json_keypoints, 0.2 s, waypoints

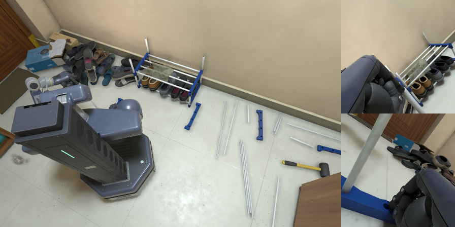R 501 72 32, 25 41 -88, 63 62 47, 0, tips 21 43 81, 22 46 124, 6 44 75, -10 40 67, -22 39 60. L 421 134 577, 13 -44 -89, -42 79 -45, 0, tips 21 -44 80, 16 -53 126, 6 -44 75, -10 -40 67, -22 -38 60. Base. Camera -473 -378 1586, 48 -4 -88, -18 -98 -5
{"right": {"points": [470.4, 22.2, 137.2, 494.5, 65.4, 27.4, 507.1, 77.7, 36.9], "thumb": [21.3, 43.2, 80.8], "index": [21.6, 45.6, 124.1], "middle": [5.9, 43.6, 74.7], "ring": [-10.0, 40.0, 66.5], "little": [-22.4, 38.6, 59.5]}, "left": {"points": [405.3, 186.9, 683.6, 416.7, 141.6, 572.6, 425.0, 125.9, 581.7], "thumb": [21.0, -44.4, 80.1], "index": [16.3, -53.0, 126.0], "middle": [6.2, -43.5, 74.7], "ring": [-9.9, -40.1, 66.6], "little": [-22.0, -38.4, 60.0]}, "base": [0.0, 0.0, 0.000]}

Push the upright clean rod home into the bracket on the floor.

{"right": {"points": [463.5, 20.4, 122.3, 485.6, 60.2, 10.8, 498.3, 72.8, 19.6], "thumb": [21.5, 43.8, 80.8], "index": [17.9, 40.1, 120.9], "middle": [5.8, 43.3, 74.8], "ring": [-10.2, 40.2, 66.7], "little": [-22.1, 38.5, 60.0]}, "left": {"points": [407.5, 184.8, 671.0, 417.2, 140.9, 559.3, 425.6, 125.1, 568.1], "thumb": [21.0, -44.5, 79.8], "index": [16.8, -47.5, 124.5], "middle": [6.2, -43.5, 74.6], "ring": [-10.0, -39.5, 66.5], "little": [-22.0, -38.4, 60.7]}, "base": [-0.2, 0.1, 0.001]}
